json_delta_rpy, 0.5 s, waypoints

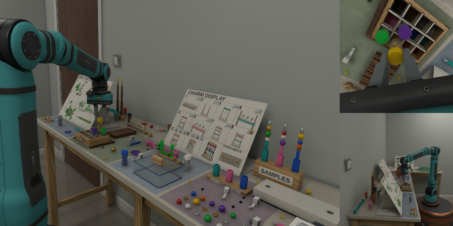R 507 291 911, 0 -1 -100, -64 77 0, 24. Base. Camera -167 -714 1233, 74 63 -23, 65 -76 5

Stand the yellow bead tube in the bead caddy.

{"arm": {"position": {"x": -0.1, "y": -0.4, "z": -42.4}, "rotation": {"roll": 0.3, "pitch": -0.2, "yaw": 0.0}, "grip": 0.00}}
